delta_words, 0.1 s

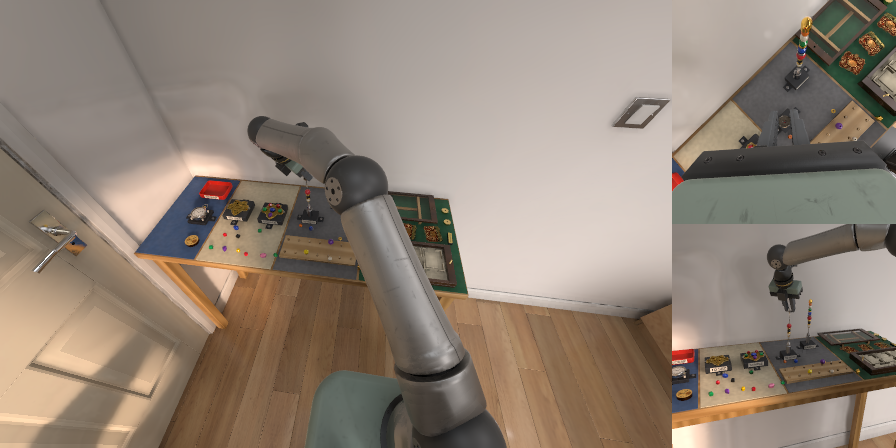R -97 532 673, 38 86 33, 66 0 -75, 17. Camera 743, 0 76 66, 100 0 0

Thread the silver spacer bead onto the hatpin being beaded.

R down 26 close 5
